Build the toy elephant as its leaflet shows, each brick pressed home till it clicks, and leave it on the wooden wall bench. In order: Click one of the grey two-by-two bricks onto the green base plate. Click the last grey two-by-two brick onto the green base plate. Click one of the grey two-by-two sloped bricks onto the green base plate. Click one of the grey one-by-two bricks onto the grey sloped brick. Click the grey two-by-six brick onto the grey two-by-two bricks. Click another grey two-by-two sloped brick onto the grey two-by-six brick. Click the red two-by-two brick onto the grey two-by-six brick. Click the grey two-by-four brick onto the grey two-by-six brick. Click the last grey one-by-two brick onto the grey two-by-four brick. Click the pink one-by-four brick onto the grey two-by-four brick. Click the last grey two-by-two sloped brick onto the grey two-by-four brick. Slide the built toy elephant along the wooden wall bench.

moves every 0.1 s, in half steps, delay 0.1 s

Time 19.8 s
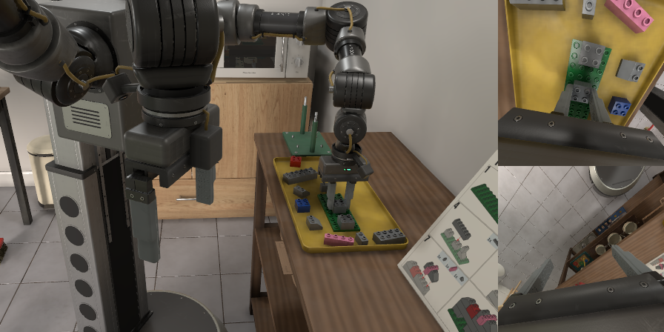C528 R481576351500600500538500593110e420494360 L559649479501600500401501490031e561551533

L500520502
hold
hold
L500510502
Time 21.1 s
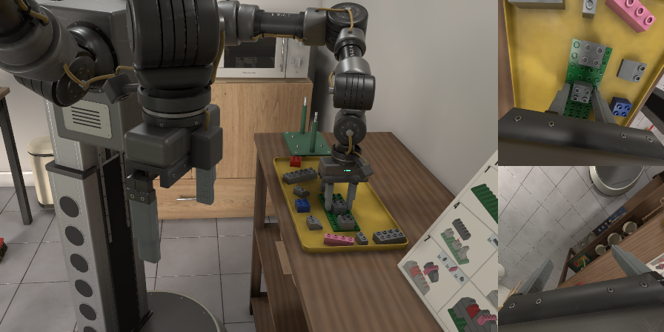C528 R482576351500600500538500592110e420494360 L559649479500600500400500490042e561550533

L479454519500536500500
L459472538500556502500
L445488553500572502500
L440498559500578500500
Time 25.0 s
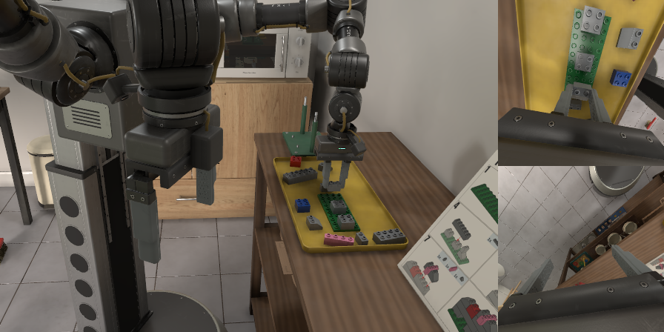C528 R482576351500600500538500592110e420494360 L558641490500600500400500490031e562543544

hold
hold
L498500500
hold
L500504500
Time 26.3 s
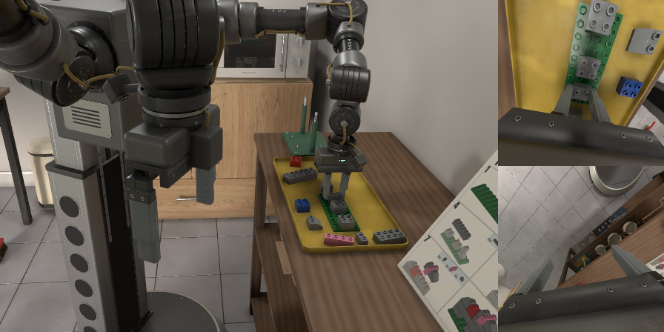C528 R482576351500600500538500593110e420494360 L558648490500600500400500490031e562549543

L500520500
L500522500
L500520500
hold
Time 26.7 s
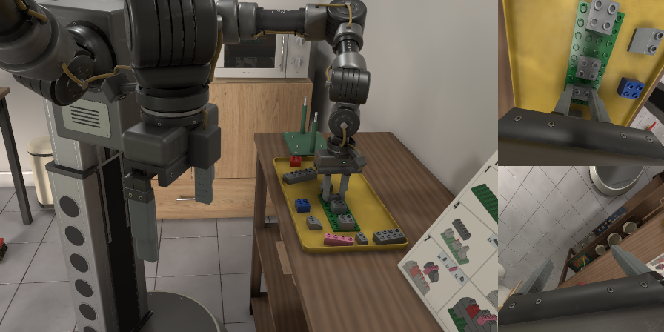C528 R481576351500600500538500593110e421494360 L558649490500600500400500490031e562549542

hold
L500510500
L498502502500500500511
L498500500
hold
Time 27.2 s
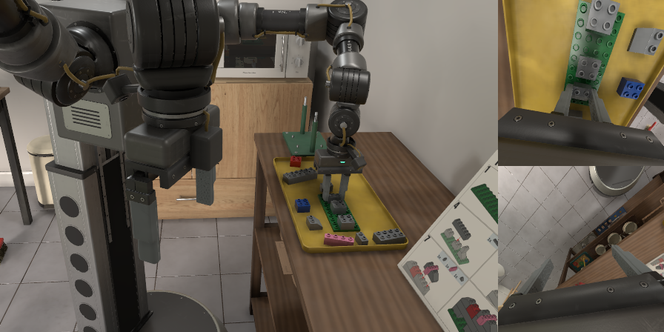C528 R482576351500600500538500592110e420494360 L558649490500600500400500490034e562549542

L500500500
hold
hold
hold
L502466488500498500500
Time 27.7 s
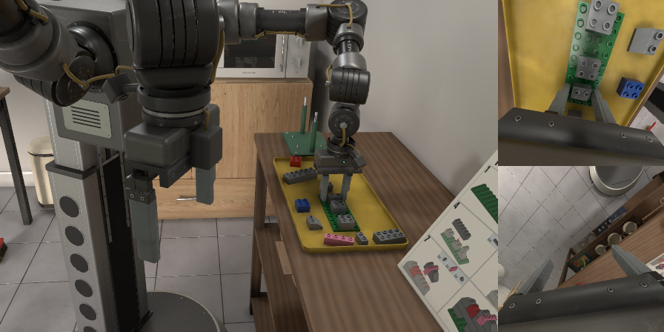C528 R482576351500600500538500592110e420494360 L558649490500600500400500490042e562549542

L507438469500496500484
L515448427500492500500
L524480389500490500500
L529498368500490500500e469502373
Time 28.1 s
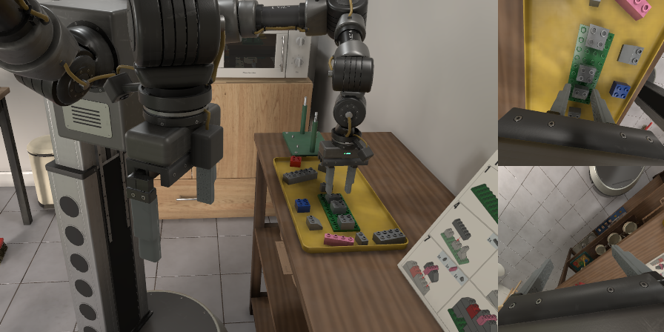C528 R481575351500600500538500593110e420494360 L560640480500600500401500486026e560545531

L529502370500490500500e461512374
L524510391500490500500e459522391
L516520419
L512520458
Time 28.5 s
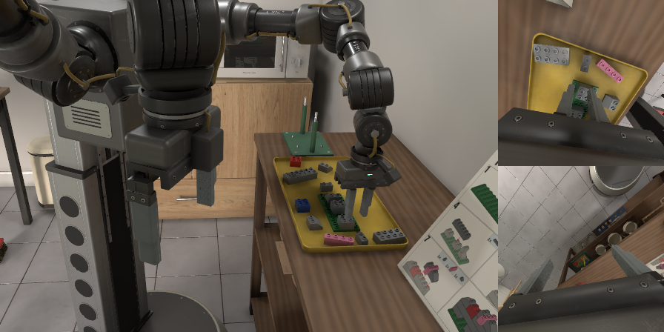C528 R482576350500600500538500592110e421494360 L565642455499600501402499479026e551548507

L506514485
L504508499498498498500
hold
L500500502
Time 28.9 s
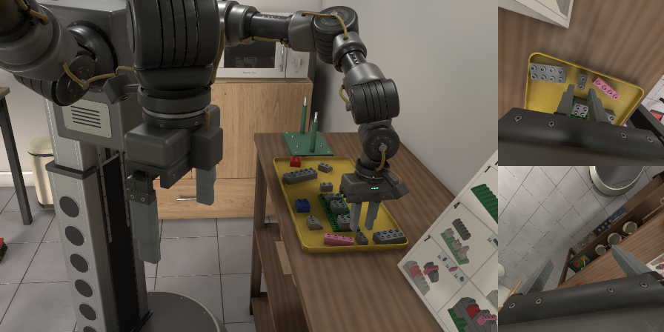C528 R482576351500600500538500593110e421494360 L566644451500600500402500478026e550550505

hold
hold
L498504502
L499512504
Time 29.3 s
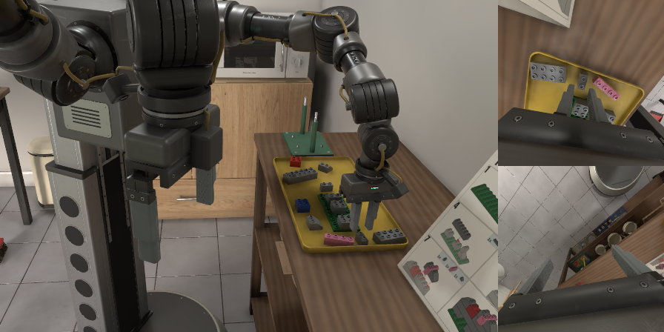C528 R482576351500600500538500593110e420494360 L566644451500600500402500478026e550550506

L499524504502502500500
L500532502
L498526500500500500500
L500516500
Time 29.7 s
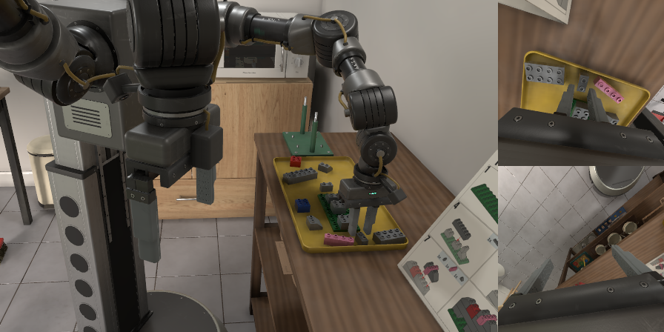C528 R482576351500600500538500592110e420494360 L566649451500600500402500479026e550554505

L500506502
hold
hold
L500500500500500500474
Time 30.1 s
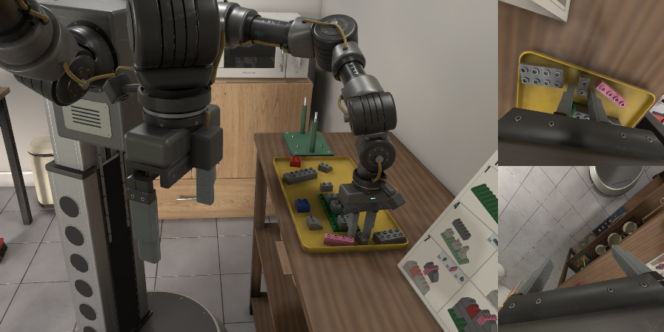C528 R482576351500600500538500593110e420494360 L566651452500600500402500478026e550554505

hold
hold
hold
hold
hold
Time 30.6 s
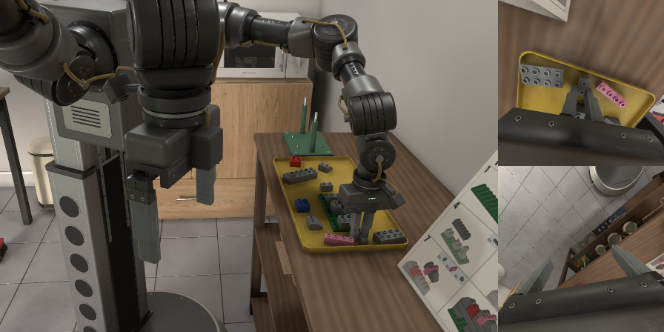C528 R482576351500600500538500593110e421494360 L566651452500600500402500478015e550554505

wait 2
L500468500500498500500
L499438504500490500500
L493436521500466500500
L484458543500440500500
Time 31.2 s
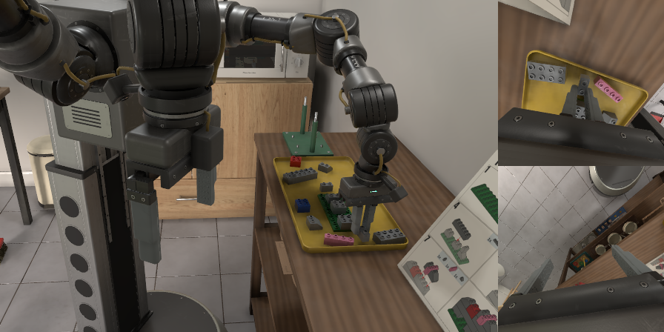C528 R482576350500600500538500593110e421494360 L565643452500600500404500473015e552548508

L479478566500420500500e531480572
L476492580500410502500e530484580
L473498587500406502500e526484581
L471498587500406502500e522494582
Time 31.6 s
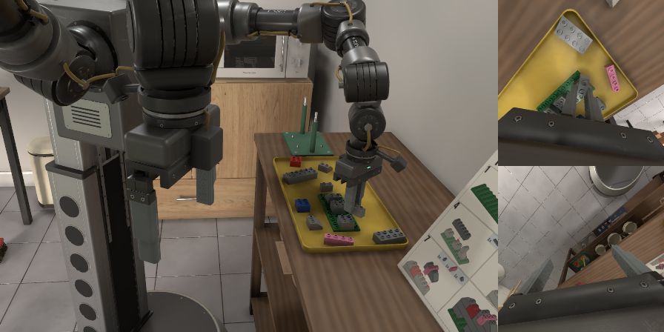C528 R482576351500600500538500593110e420494360 L561639466500600500436500423015e558545525

L472498585500408500500e518488580
L474502581500414502500e513492571
L477510566500432502500
L483520547502452502500
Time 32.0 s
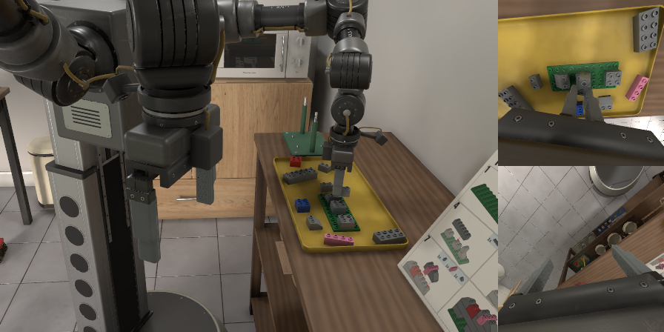C528 R482576351500600500538500593110e421494360 L556638484500600499494499400015e562544540

L491520524502476500500
L497514509
L500506500
hold
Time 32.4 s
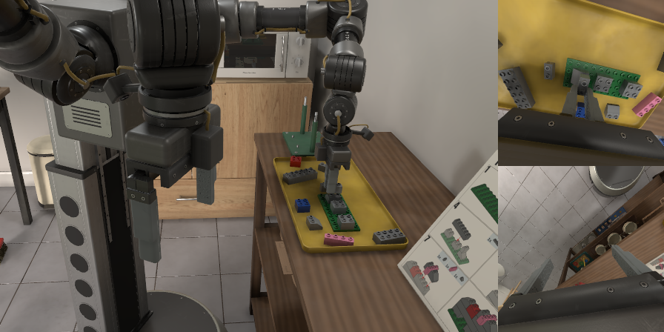C528 R482576351500600500538500592110e420494360 L554642488500600500510500400015e562547542

hold
hold
L500502500
L500506500
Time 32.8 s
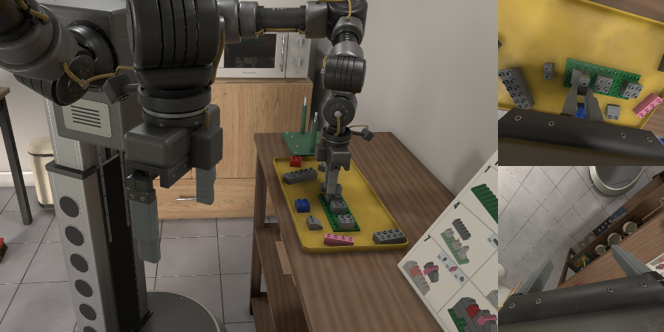C528 R482576351500600500538500593110e421494360 L554642488500600500510500400015e562547542

L500506500
L500506500
L500508500
L500512500
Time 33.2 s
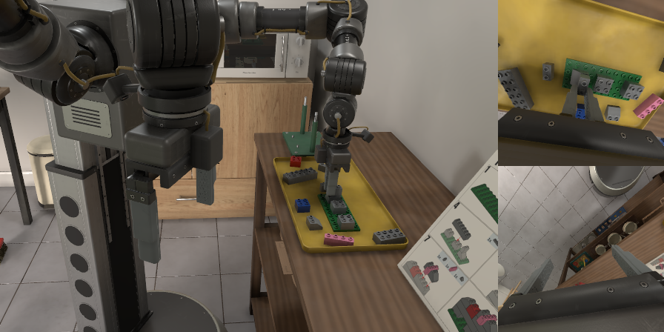C528 R482576351500600500538500593110e421494360 L554643488500600500510500400015e562548542

L500514500
L500514500
hold
L500512500
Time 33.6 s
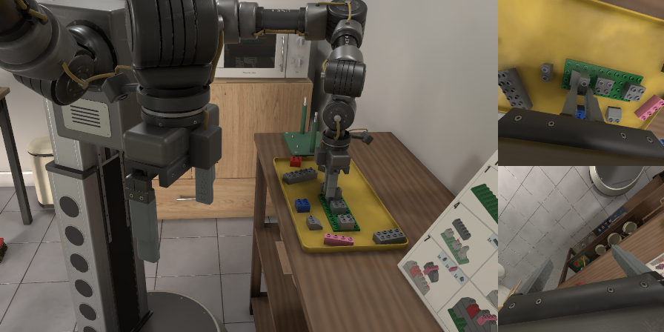C528 R481576351500600500538500593110e421494360 L554644488501600500510500400015e562549542

hold
hold
L500506500
L500500500500500502511
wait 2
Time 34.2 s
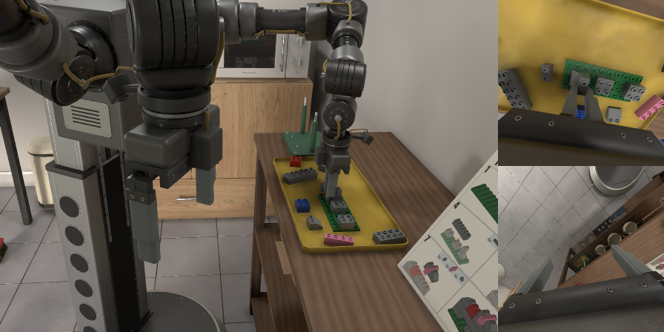C528 R482576351500600500538500592110e420494360 L554644488500600500510500400024e562549542

hold
hold
hold
hold
L497470505500496500500
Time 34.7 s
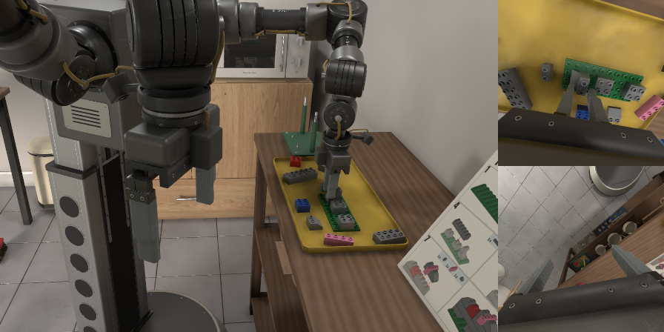C528 R482576351500600500538500592110e420494360 L554644488500600500510500400026e562549542

L492446515500492500516
L480458543500482500500
L466488572500476500500e502488564
L460506585500472500500
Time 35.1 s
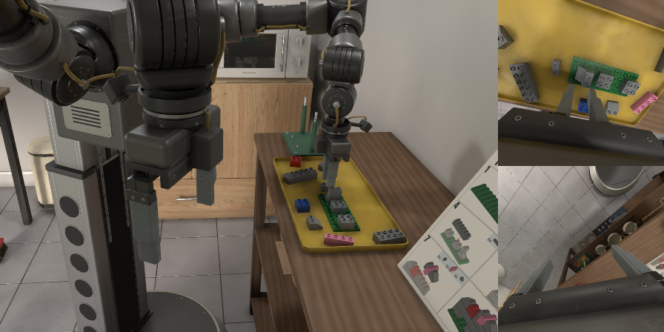C528 R482576350500600500538500592110e420494360 L551637494500600500519500402035e563544551

L458514587500472500500
L458518585500472500500
L461518577500474502500
L467524562500480502500
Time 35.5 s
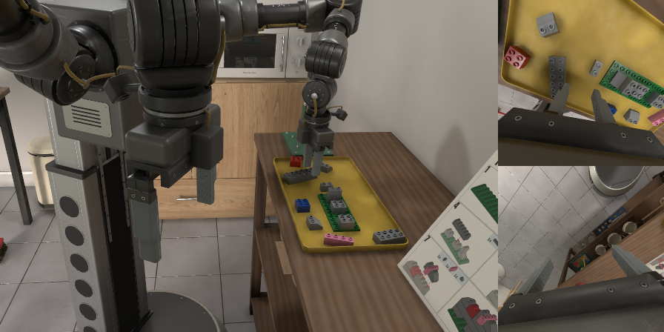C528 R482576351500600500538500593110e421494360 L543640513500600500538499408042e562547566

L478528544500488500500
L489520522500494500500
hold
L500500500
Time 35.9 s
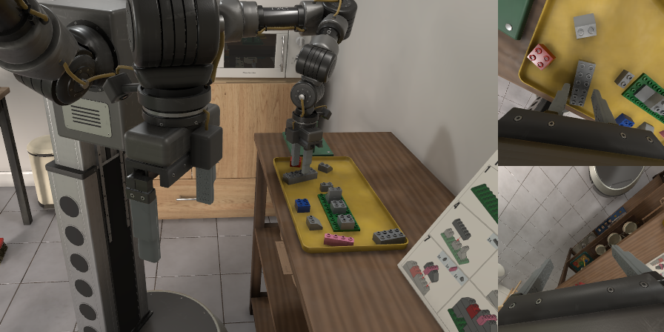C528 R482576351500600500538500592110e420494360 L539644520500600499546499411042e561551571

hold
hold
L502504502
L506512499
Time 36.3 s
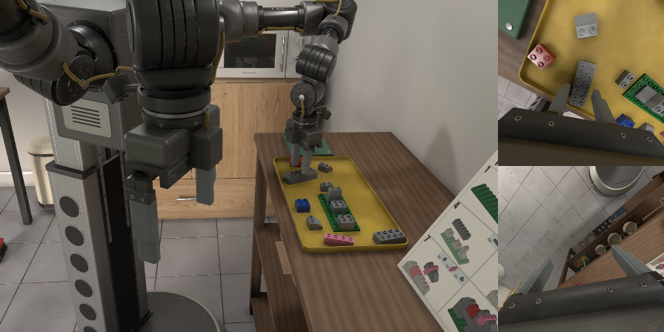C528 R482576351500600500538500593110e420494360 L539644520500600500546500411042e561551571

L504524499
L502530500
L500524500
L500514500
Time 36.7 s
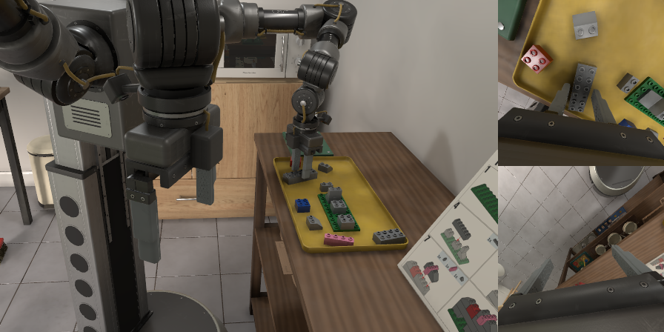C528 R482576351500600500538500593110e420494360 L540649520500600500546500411042e562555571

L500506500
L500502500
hold
L500500500500500500460
L500500500500500500460
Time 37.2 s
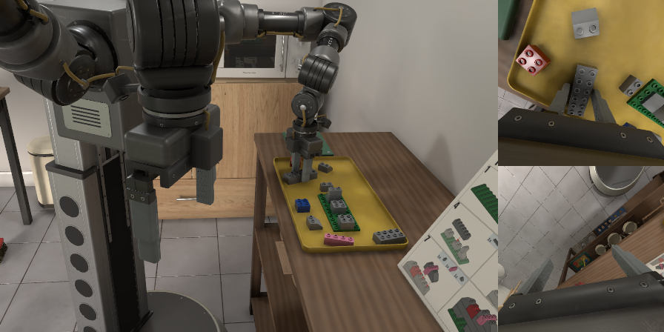C528 R482576351500600500538500593110e420494360 L540650520500600500546500411042e562556571

L500500500500500500460
L500500500500500500468
hold
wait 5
Re498500500 L501472496500492500500e501470494
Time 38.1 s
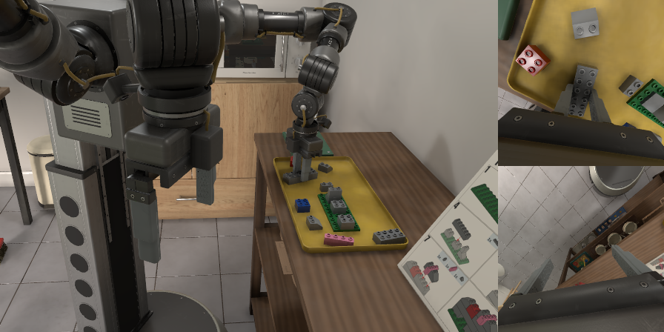C528 R482576351500600500538500593110e421494360 L540650520500600500546500411031e562556571

L504444487500478500500
L516432459502458500500
L528436429502442502500e505438439
L539456407500434502500e501442413
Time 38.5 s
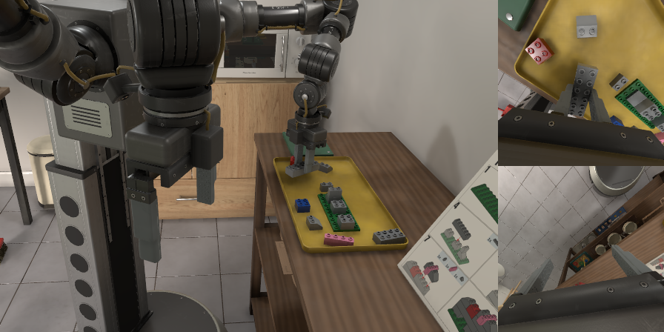C528 R482576351500600500538500593110e421494360 L542640515500600500564500423031e562544564

L545474396500432500500
L545486392500432498500
L545490392500430498500
L543494395498432500500
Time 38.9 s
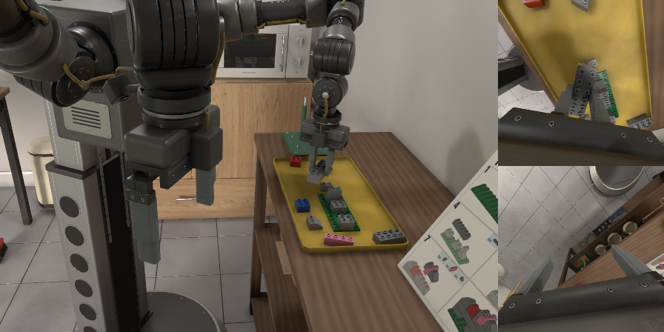C528 R482576351500600500538500592110e420494360 L551634492500600501593500463031e562540544

L540498401498438500500
L534508418500450498500
L526518442500464498500
L514518470500480498500
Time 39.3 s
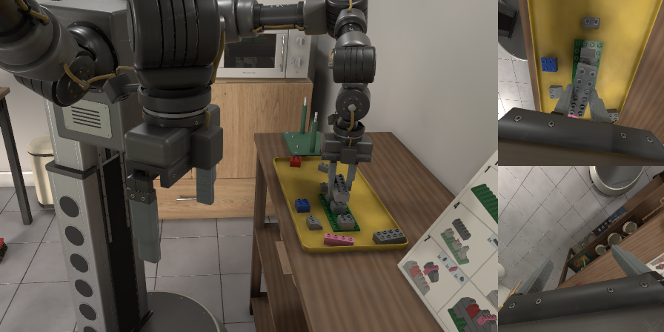C528 R482576350500600500538500593110e420494360 L558635473499600501600501504031e559544528

L505512493
L500508502
hold
hold
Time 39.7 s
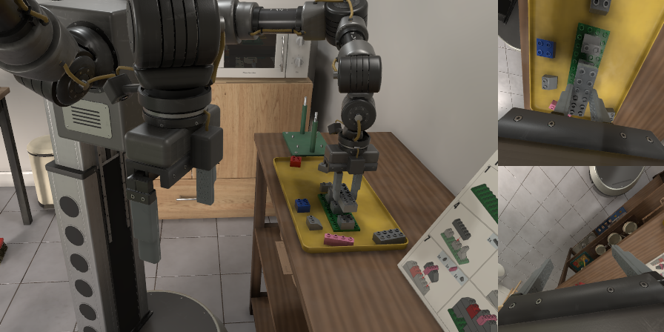C528 R482576351500600500538500593110e420494360 L559637471500600500600500510031e559546527

hold
L500516500e499502496
L500532502498500500500
L500530502
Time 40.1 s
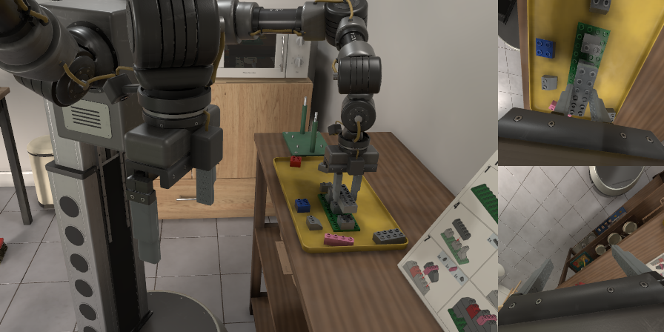C528 R482576351500600500538500593110e421494360 L559639471500600500600500510031e559547526

L502516502
L500508500
L498506500
L498508500
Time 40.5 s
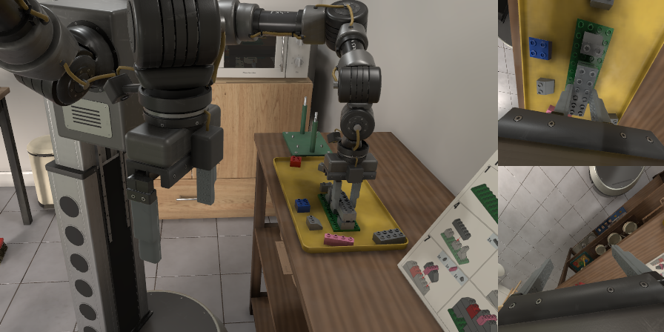C528 R482576351500600500538500593110e421494360 L560643471500600499600500510031e559549526

L500510500
L500516500
L500520500
L500526500
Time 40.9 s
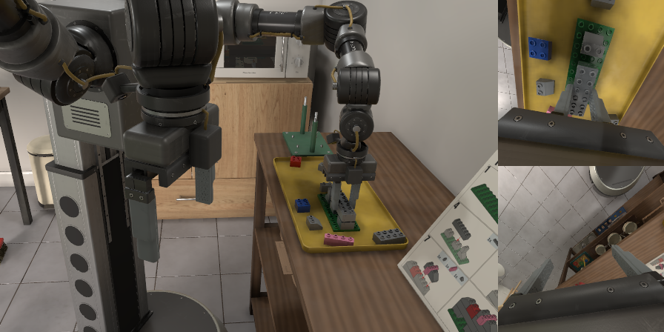C528 R481576351500600500538500593110e421493360 L560643471500600500600500510031e559549526

L500530500
hold
hold
L500512500
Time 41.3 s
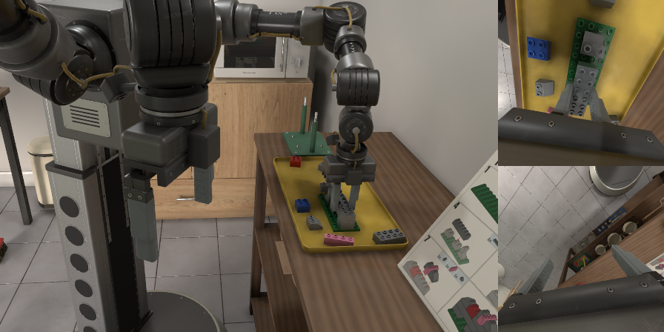C528 R481576351500600500538500593110e421494360 L560644471501600499600499510031e559550526

L500502500500500502511
L500500500
hold
hold
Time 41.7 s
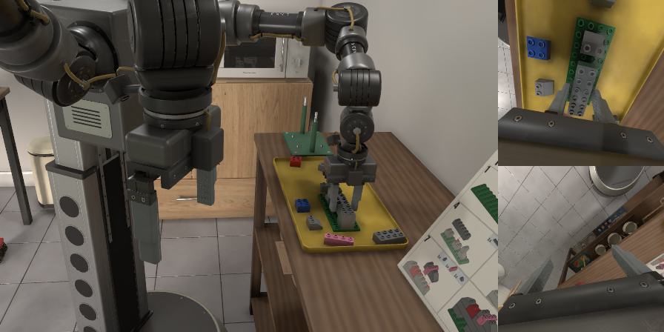C528 R482576351500600500538500592110e420494360 L560644471500600500600500510042e559550526

hold
hold
hold
L500478500500510500500
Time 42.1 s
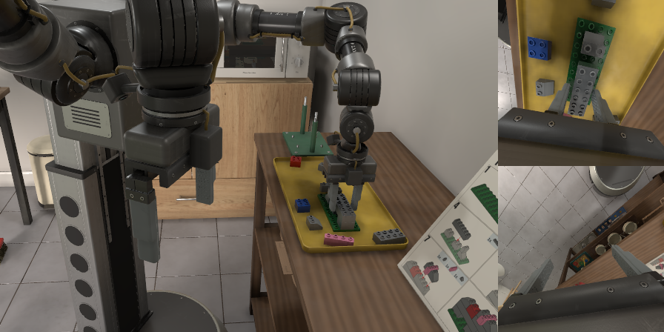C528 R482576351500600500538500592110e420494360 L560644471500600500600500510042e559550526

L496458501500522500500
L485456494500546500500
L472470490500570500500
L463486483500584500500e488468475
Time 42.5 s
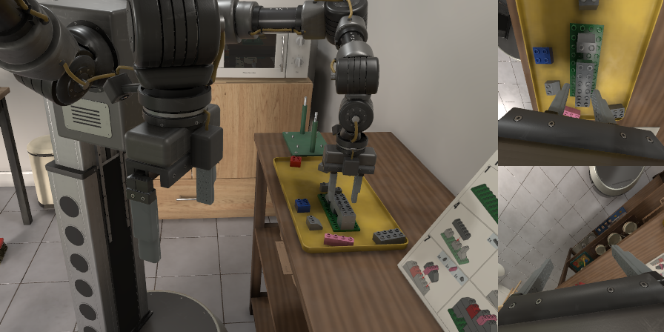C528 R482576351500600500538500593110e421494360 L557636470500600499597500478042e558543526

L457500482500590500500
L453506481500592500500
L455510480500592500500
L459518484500590500500
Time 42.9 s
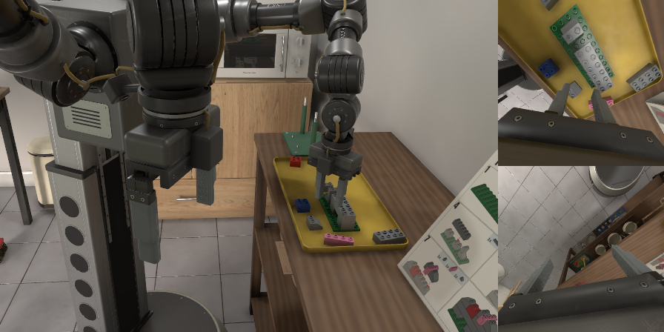C528 R482576351500600500538500592110e420494360 L547637466500600500563500422042e556539519

L465526485500584500500
L476530489500564500500e490504473
L485530494500542500500
L494520499500520500500
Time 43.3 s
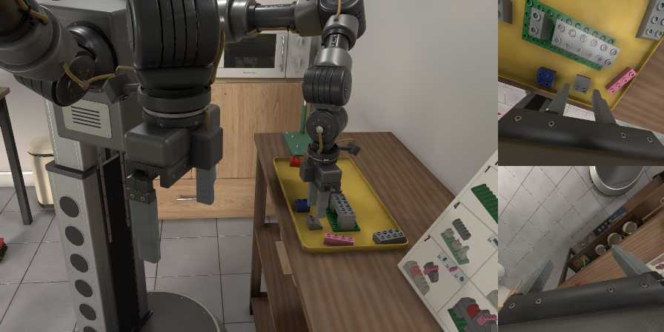C528 R482576351500600500538500593110e420494360 L542643463500600500519500402042e554541514

hold
hold
hold
L500516498
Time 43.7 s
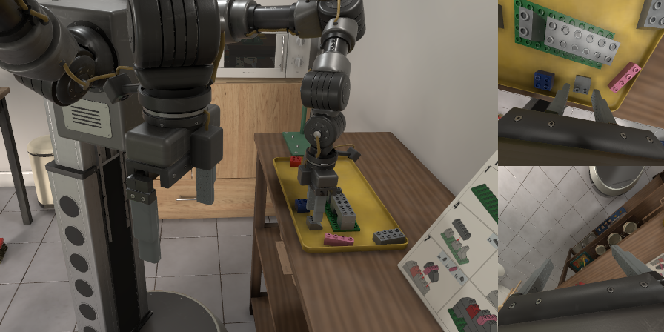C528 R482576351500600500538500593110e420494360 L541644464500600500517500401042e553541513

L500532498
L500534500500502500500
L500522500
L500512500
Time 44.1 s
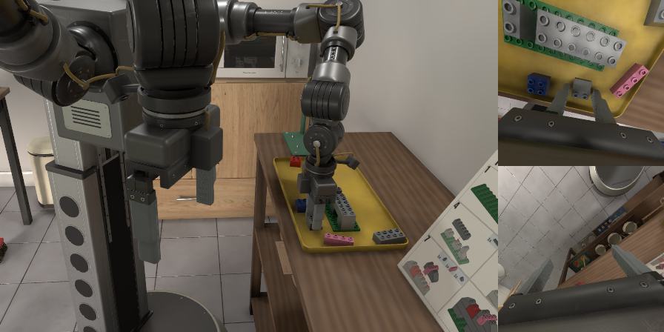C528 R482576351500600500538500593110e420494360 L541650463500600500516500401042e554546512

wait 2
L500498500500500500460
L500498500500500500460
L500500502500500500460
hold
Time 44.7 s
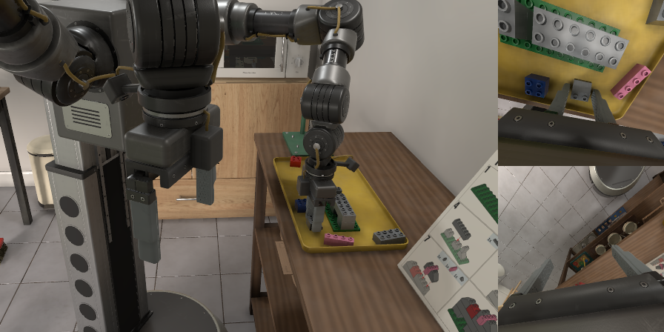C528 R482576351500600500538500593110e420494360 L541651463500600500516500401042e554546512

hold
hold
L500500500500500500465
hold
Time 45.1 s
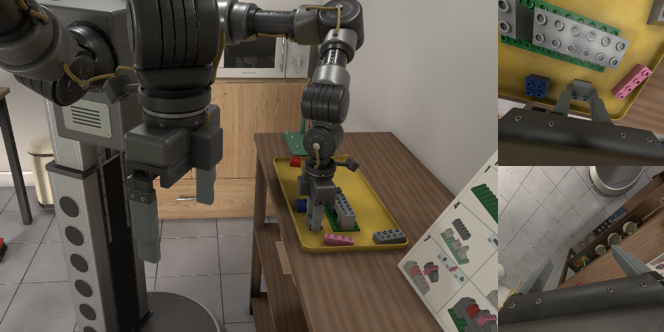C528 R482576351500600500538500593110e420494360 L541651463500600500516500401031e554546512

hold
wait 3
L500462500
L500430500500502500500
L502428500500516500500
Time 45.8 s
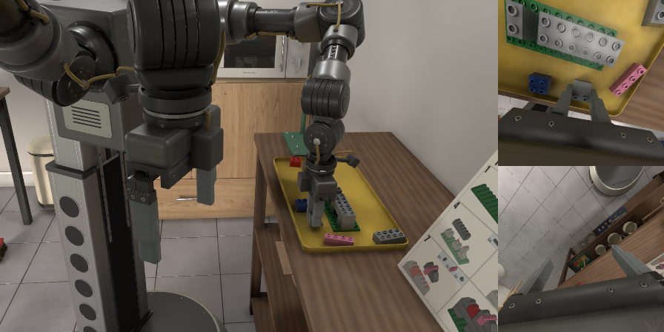C528 R482576351500600500538500593110e421494360 L542644463500600500516500401031e554541514

L504444501500536500500
L514462502500562500500e493456505
L526474500500582500500e490456501
L535486501500590500500
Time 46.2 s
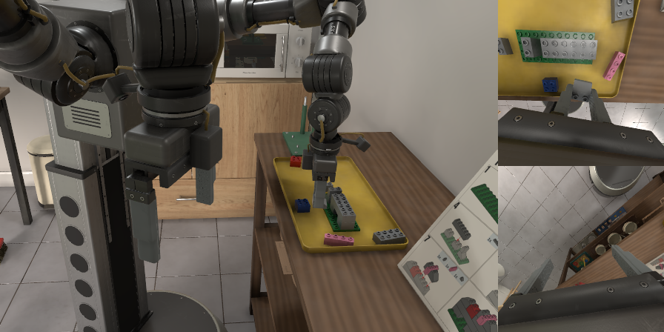C528 R482576351500600500538500592110e420494360 L544634463500600500474500403031e552532515

L539494502500592500500
L541498502500592500500
L543498502500594500500
L538500500500590500500e503502506
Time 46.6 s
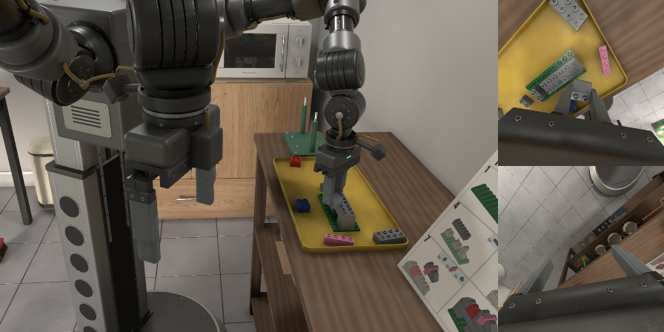C528 R482576351500600500538500593110e421494360 L553634463500600500420500441031e551528514

L536502501498586500500e510516511
L533510503498568500500e509520507
L527516502500546498500e506522501
L514516500500524498500e506522501
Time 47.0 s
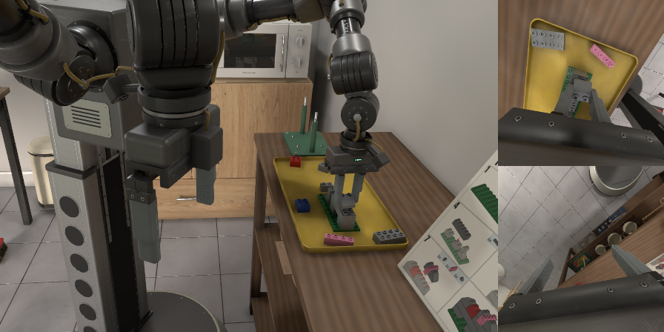C528 R482576351500600500538500593110e420494360 L560635464500600500401500486031e552532516

L504512499e507520503
hold
L500502502500500500500
hold
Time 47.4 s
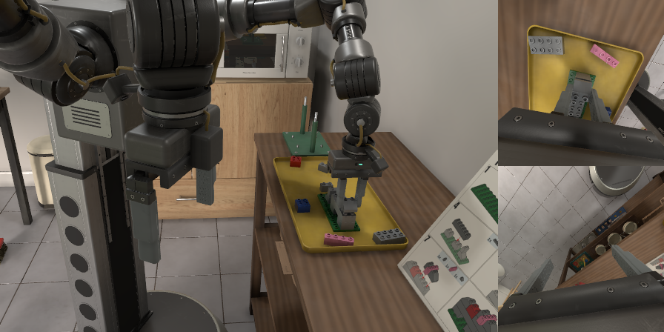C528 R482576351500600500538500593110e420494360 L560637464500600499400500490031e553534516

hold
L498502500
L498506500
L498508502
L500508502502500500500
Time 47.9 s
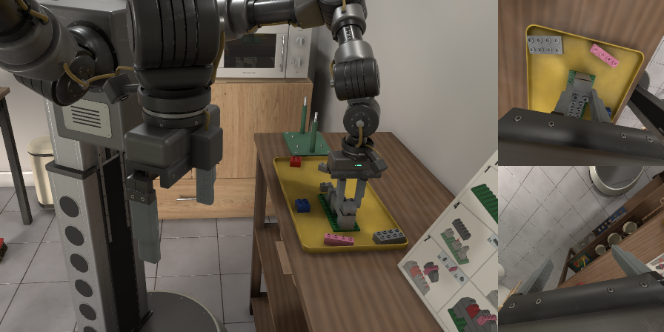C528 R482576351500600500538500593110e421494360 L560638464500600499400500490031e553535516

L500510502
L500512500
L500518500
L500522500
